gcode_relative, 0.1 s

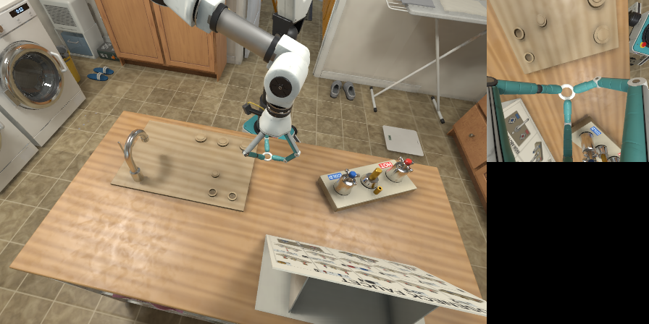R 356 -586 106, 0 -1 -100, 27 96 -1, 24, tips 0 -19 166, 16 9 167, -16 9 166. Base. Camera 571 -982 698, -36 47 -81, 75 66 5

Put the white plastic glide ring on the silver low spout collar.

G91 G1 X18.0 Y14.9 Z1.9 A-0.3 B-0.1 C0.4 S8.9
